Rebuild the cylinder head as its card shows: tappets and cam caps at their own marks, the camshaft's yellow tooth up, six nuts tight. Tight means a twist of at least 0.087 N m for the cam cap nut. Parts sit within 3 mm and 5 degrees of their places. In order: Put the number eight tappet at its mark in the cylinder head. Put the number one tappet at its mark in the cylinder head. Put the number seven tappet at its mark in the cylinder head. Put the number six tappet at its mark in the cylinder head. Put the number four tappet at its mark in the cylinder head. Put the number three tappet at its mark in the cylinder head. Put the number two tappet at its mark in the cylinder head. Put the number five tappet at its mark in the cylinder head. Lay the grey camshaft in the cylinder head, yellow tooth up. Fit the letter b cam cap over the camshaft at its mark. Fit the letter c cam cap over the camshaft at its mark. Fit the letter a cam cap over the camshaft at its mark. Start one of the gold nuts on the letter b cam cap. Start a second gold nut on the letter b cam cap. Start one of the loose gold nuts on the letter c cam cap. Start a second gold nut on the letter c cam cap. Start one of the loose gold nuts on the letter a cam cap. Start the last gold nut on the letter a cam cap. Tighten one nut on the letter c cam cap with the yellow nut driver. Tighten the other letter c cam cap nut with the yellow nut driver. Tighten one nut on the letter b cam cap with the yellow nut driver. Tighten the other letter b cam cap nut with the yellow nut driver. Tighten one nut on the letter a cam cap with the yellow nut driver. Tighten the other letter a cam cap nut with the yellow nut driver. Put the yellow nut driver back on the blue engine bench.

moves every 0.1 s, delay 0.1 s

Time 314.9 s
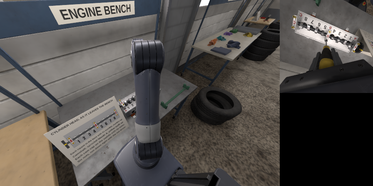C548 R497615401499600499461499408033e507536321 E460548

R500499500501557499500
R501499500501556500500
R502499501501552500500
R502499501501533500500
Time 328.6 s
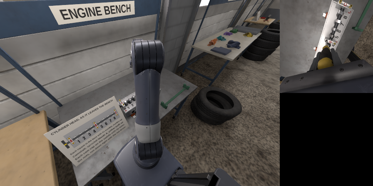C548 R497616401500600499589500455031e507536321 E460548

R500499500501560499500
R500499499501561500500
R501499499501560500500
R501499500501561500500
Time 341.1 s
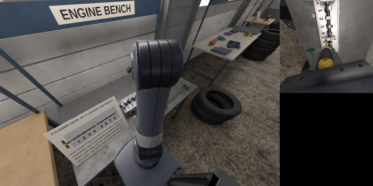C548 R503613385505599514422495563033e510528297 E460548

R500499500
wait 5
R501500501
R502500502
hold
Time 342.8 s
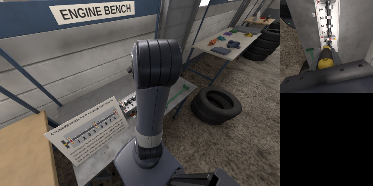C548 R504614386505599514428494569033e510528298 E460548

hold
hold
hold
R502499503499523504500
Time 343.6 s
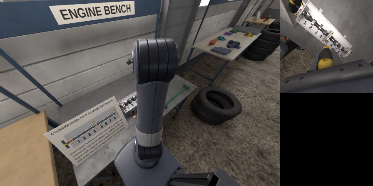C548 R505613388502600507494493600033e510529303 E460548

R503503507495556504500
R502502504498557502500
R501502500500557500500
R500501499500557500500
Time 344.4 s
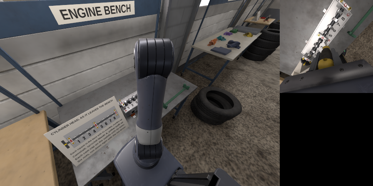C548 R506615391500600500600500495033e510531310 E460548

R500500500500557500500
R500500500500557500500
R500500500500557500500
R500500500500557500500
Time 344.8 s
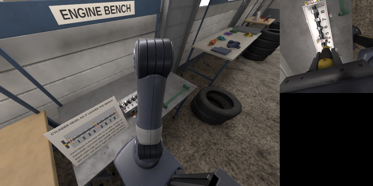C548 R506615391500600500563500422033e510531311 E460548

R500500500500557500500
R500500500500556500500
R500500500500557500500
R500500500500556500500
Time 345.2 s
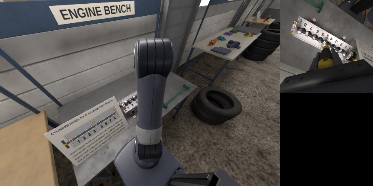C548 R506616391500600499483499402033e510532311 E460548

R500500500500557500500
R500500499501557500500
R500500499501552500500
R500499500500533500500
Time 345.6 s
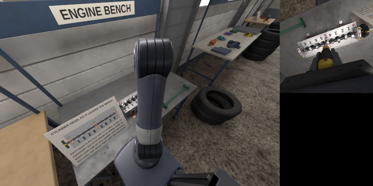C548 R506616391500600500411500455033e510531311 E460548

R500499500500513500500
hold
hold
R500500500500500500512
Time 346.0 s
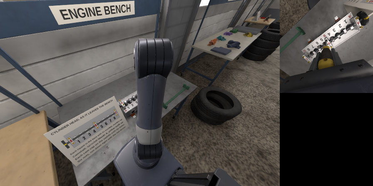C548 R506616391500600500406500465033e510532311 E460548

hold
hold
hold
R501499499500496500500
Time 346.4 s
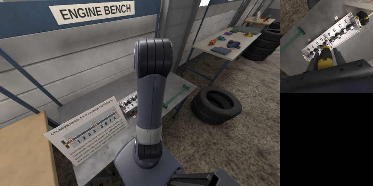C548 R506616391500600500406500465045e510532311 E460548

R501500499500475501500
R501500499500453501500
R500500499500442500500
R500500499500440500500
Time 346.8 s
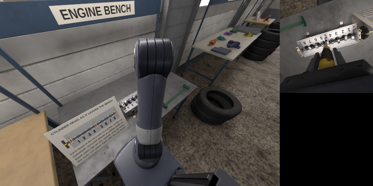C548 R506616391500600499432500427045e510532311 E460548

R500501499500441500500
R500501499500441500500
R500500499500441501500
R500499500500440501500
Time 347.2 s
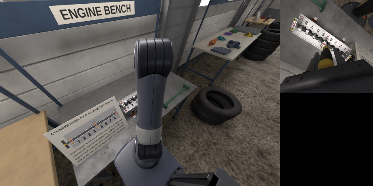C548 R506616391500600500524500403045e510531311 E460548

R501499500500440500500
R500500499500440500500
R500500499500441500500
R500500500500442500500
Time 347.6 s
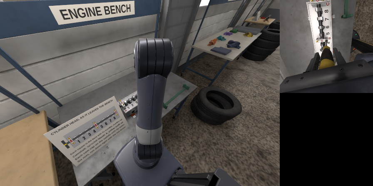C548 R506616391500600500590500457045e510531311 E460548

R500499500500440500500
R500500499500440500500
R501500499500441500500
R501500499500441500500
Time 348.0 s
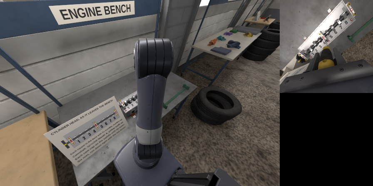C548 R506616391500600500590500544045e510531311 E460548

R500499500500441500500
R500499500500441500500
R500500500500441500500
R500500499500440500500
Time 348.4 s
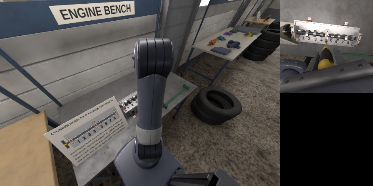C548 R506616391500600500523500597045e510531311 E460548

R500500499500442500500
R500499499500441500500
R500499500500441500500
R500499500500441500500
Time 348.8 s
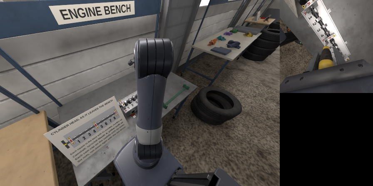C548 R506616391500600500440500580045e510531311 E460548

R501500500500440500500
R501500499500444500500
R500500499500465500500
hold
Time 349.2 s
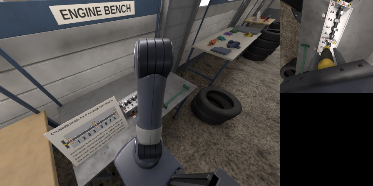C548 R506616391500600500402500519045e510531311 E460548

R500500500500498500500
hold
R501499500500500500460
R500499499500500500460
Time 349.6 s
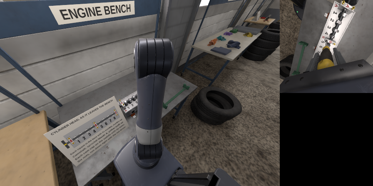C548 R506616391500600500401500517045e510532311 E460548

R500499499500500500460
R500500499500500500466
R500500500500504500500
R500500500500525500500
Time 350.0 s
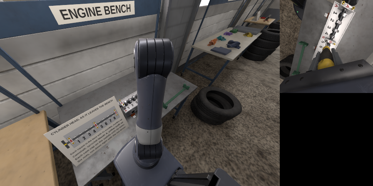C548 R506616391500600500402500519033e510531311 E460548

R500500500500548500500
R500500499500559500500
R500500499500560500500
R500500499500561500500
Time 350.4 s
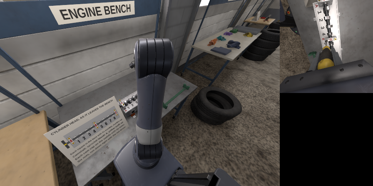C548 R506616391500600500444500583033e510531311 E460548

R500500500500560500500
R500500500500559500500
R500500500500561500500
R500500499500561500500
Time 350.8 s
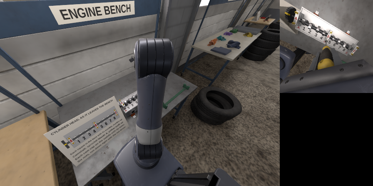C548 R506616391500600500530500595033e510532311 E460548

R500500499500560500500
R500499499500559500500
R500499500500559500500
R500499500500560500500
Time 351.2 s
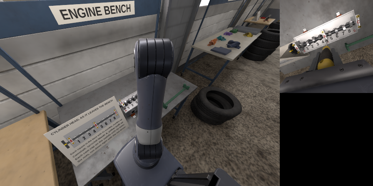C548 R506616391500600500593500537033e510531311 E460548

R501499500500561500500
R501499499500560500500
R500499499500561500500
R500499499500559500500
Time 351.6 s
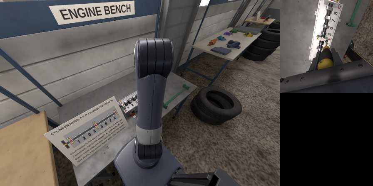C548 R506616391500600500586500450033e510531311 E460548

R500499499500560500500
R500499499500560500500
R500499499500561500500
R500499499500559500500
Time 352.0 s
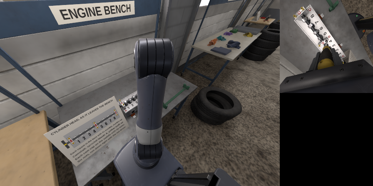C548 R506616391500600500525500403033e510531311 E460548

R500499499500560500500
R500499500500560500500
R500499500500560500500
R500499499500560500500
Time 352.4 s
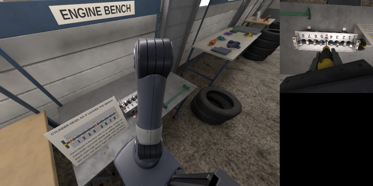C548 R506616391500600500432500426033e510532311 E460548

R500499499500557500500
R500499499500535500500
hold
R500499499500502500500
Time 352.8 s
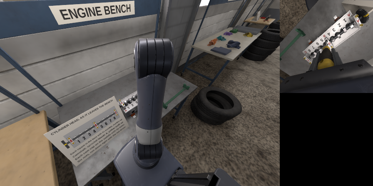C548 R506616391500600500404500472033e510531311 E460548

hold
hold
hold
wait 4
R501499499500500501511
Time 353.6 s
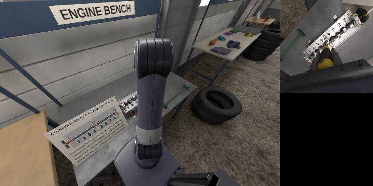C548 R506616391500600500404500472033e510531311 E460548

hold
R500499499500500500500
hold
R500500499500487500500
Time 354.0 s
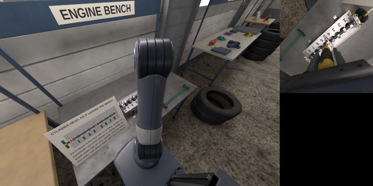C548 R506616391500600500404500472044e510531311 E460548

R500500500500463500500
R500499500500446500500
R500499499500441500500
R501500499500440500500
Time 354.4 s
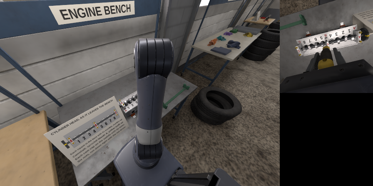C548 R506616391500600500435500424044e510531311 E460548

R501500500500439500500
R500500500500441500500
R500500499500441500500
R500499499499439500500
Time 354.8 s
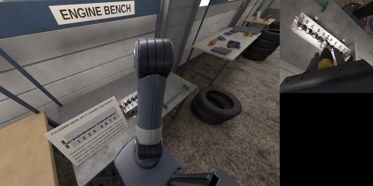C548 R506616391500600500529500404044e510531310 E460548

R500499500499439500500
R500500500500440501500
R500500499500439501500
R501499499500439500500
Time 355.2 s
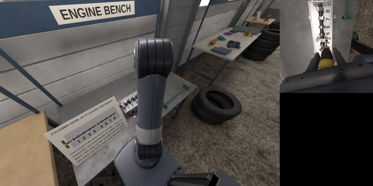C548 R506616391500600500588500453044e510531311 E460548

R500499500500440500500
R500500500500440500500
R500500499500439500500
R500500499500440500500
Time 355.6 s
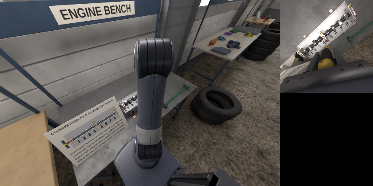C548 R506616391500600500592500540044e510531311 E460548

R500500499500441500500
R500500500500440500500
R500499500500439500500
R500499500500440500500
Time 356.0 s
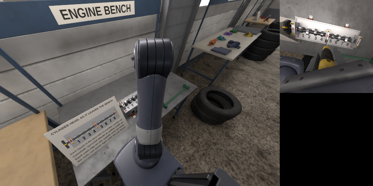C548 R506616391500600500514500599044e510531311 E460548

R501500499500440500500
R501500499500441500500
R500499499500440500500
R500499500500440500500
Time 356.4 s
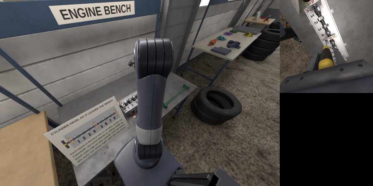C548 R506616391500600500432500573044e510531311 E460548

R500500500500440501500
R500500500500454501500
R500500499500477500500
hold
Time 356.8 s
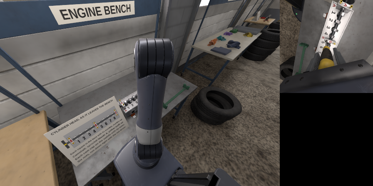C548 R506616391500600500402500519044e510531311 E460548

R501499499500499500500
R501499500
hold
R500500500500501500460
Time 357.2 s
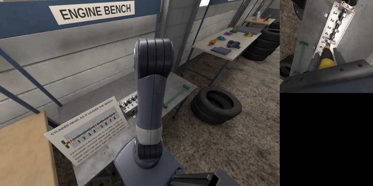C548 R506616391500600500401500517044e510531311 E460548

R500500499500501500460
R500500499500500500462
hold
R500500499500513500500
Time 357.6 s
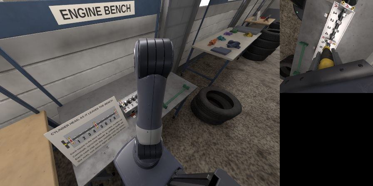C548 R506616391500600500401500517033e510531311 E460548

R500500499500537500500
R500500500500554500500
R500500500500560500500
R500500500500560500500
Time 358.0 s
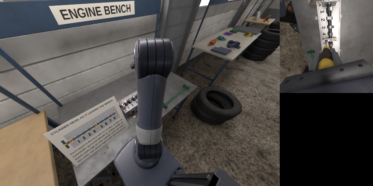C548 R506616391500600500435500576033e510531311 E460548

R500500499500560500500
R500500499500560500500
R501499499500560500500
R501499500499560500500
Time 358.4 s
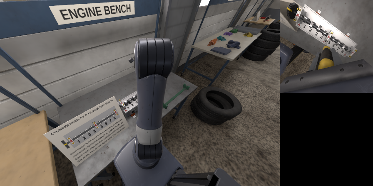C548 R506616391500600500508500600033e510531310 E460548

R500499500499560500500
R500499499499560499500
R500499499500559499500
R501499499500561500500
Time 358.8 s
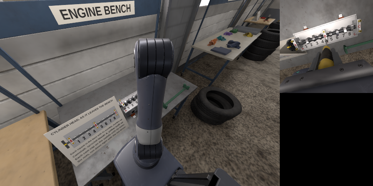C548 R506616391500600500589500546033e510531310 E460548

R501499499499561500500
R501499499499560500500
R500499499499561500500
R500499498500559500500
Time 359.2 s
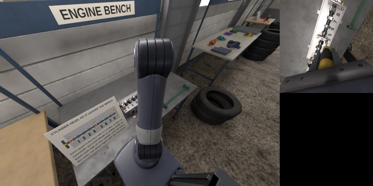C548 R506616391500600500595500469033e510531310 E460548

R500499499499559500500
R500499499499560500500
R500500499499561500500
R500500498500561500500
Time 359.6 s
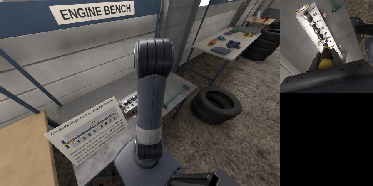C548 R506616391500600500525500403033e510531311 E460548

R500499499500560500500
R500499499499561500500
R500499499499559500500
R500499499500560500500
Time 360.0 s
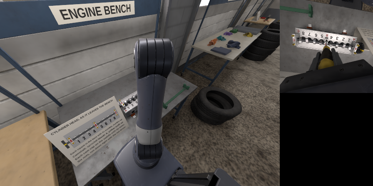C548 R506616391500600500440500420033e510531311 E460548

R500499499500560500500
R500499499500546500500
R500499499500522500500
R500499499500506500500
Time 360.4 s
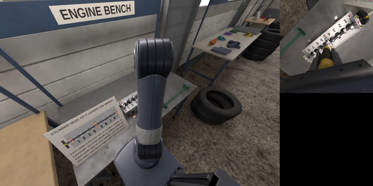C548 R506616391500600500404500472033e510531310 E460548

hold
hold
R500499499500500500512
hold
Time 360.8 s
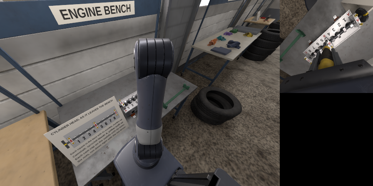C548 R506616391500600500404500473039e510531310 E460548

hold
hold
R501500500500486500500
R500500500500463501500
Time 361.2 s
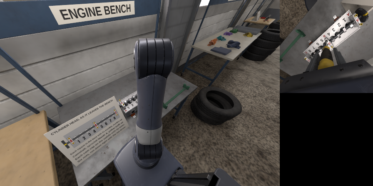C548 R506616391500600500406500466045e510531310 E460548

R500500500500446501500
R500500500500441500500
R501499499500441500500
R500499499500441500500
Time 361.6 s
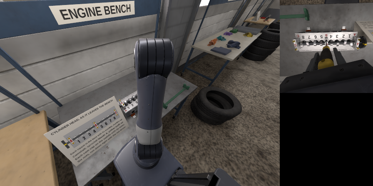C548 R506616391500600500462500407045e510531311 E460548

R500500499500440500500
R500500500500441500500
R500500500500441500500
R500499500500441500500
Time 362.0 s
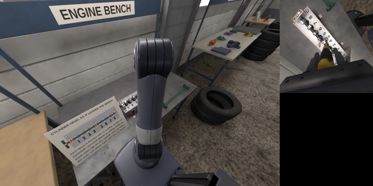C548 R506616391500600500549500413045e510531311 E460548

R500499499500441500500
R501500499500440500500
R501500499500441500500
R500500500500441500500
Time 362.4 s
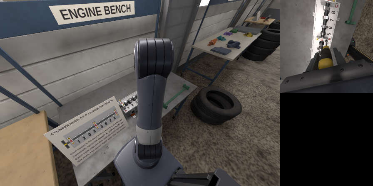C548 R506616391500600500598500482045e510531310 E460548

R500499500500440500500
R500499500499440500500
R500500499499441500500
R500500499500440500500
